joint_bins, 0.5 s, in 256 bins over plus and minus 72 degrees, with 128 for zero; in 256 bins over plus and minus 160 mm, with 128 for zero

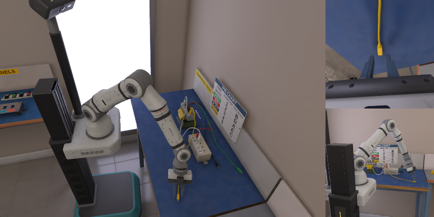R joints 39 43 106 -47 29 103, 449 -413 41, -9 -38 -92, 98 -20 -1, 24. Torso joints 568. Base. Camera 274 -946 1047, 12 75 -64, 99 -15 2

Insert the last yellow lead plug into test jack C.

127 134 126 123 126 136 56 128 128 128 128
